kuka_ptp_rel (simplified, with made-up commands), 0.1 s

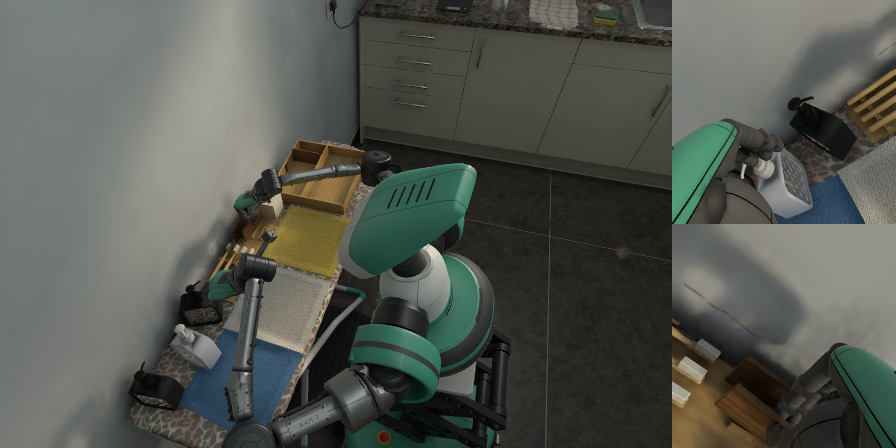R joints 79 52 -61 96 -129 71 -138, 646 -238 830, 1 0 -100, 100 -1 1, 0, tips 15 38 124, 17 53 126, 4 53 124, -13 52 122, -28 49 109. L joints 108 51 -68 125 70 -98 69, 486 120 992, 0 0 -100, -100 0 0, 96, tips 15 12 123, 21 -106 124, 4 -106 125, -13 -107 122, -28 -104 102. Torso joints 148. Base. Camera 48 550 1903, 23 -61 -76, -95 -30 -5

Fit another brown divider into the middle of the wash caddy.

R: PTP_REL {A1 1.00, A2 0.51, A3 0.63, A4 0.62, A5 0.72, A6 1.67, A7 0.31}
R: GRIP(0.0)
R: SET_thumb({thumb_x -1.4, thumb_y -0.4, thumb_z 0.5})
R: SET_index({index_x 0.3, index_y -1.8, index_z -1.4})
R: SET_little({little_x 2.0, little_y -0.3, little_z -0.1})
L: PTP_REL {A1 0.00, A2 -0.06, A3 -0.03, A4 -0.06, A5 -0.03, A6 0.00, A7 -0.01}
